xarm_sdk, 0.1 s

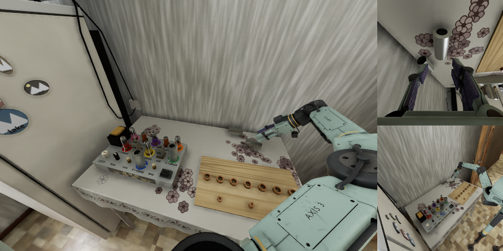R 857 -163 104, 11 60 -79, -99 16 -2, 53. Base. Head 20 38. Camera 237 30 566, 74 27 -62, 34 -94 0
arm.set_servo_cartesian([856.6, -163.2, 103.6, -178.7, 37.8, -98.3])
arm.set_gripper_position(376)
base.move(0.0, 0.0, 0.0)
head.move(20.1, 38.0)

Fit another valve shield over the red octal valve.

arm.set_servo_cartesian([856.2, -169.5, 85.2, -180.0, 38.1, -101.0])
base.move(-0.1, 0.2, 0.0)
